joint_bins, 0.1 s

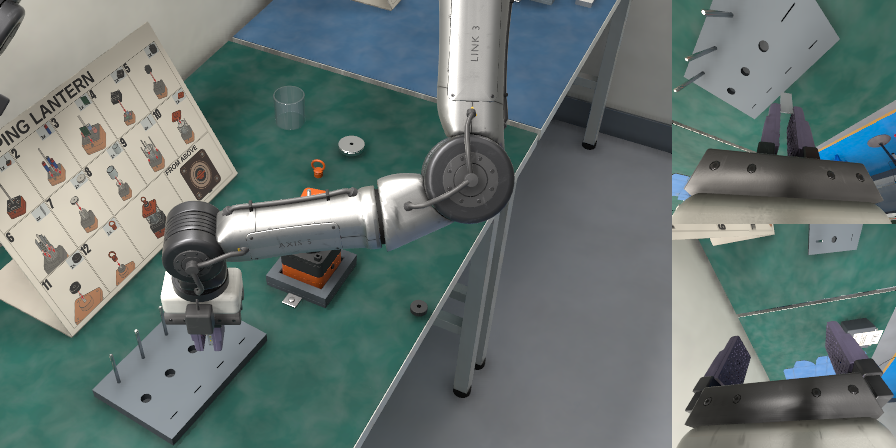R joints 47 16 -37 86 41 -115 38, 576 -150 359, 0 0 -100, 0 100 0, 94. L joints 34 21 -69 87 39 -83 86, 433 81 116, 1 0 -100, -46 89 0, 13. Torso joints 587. Base. Camera 1008 584 1046, -63 -34 -70, -47 88 -1

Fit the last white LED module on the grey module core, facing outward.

128 128 128 128 128 128 128 255 132 135 119 142 131 128 101 0 127 128 128 128
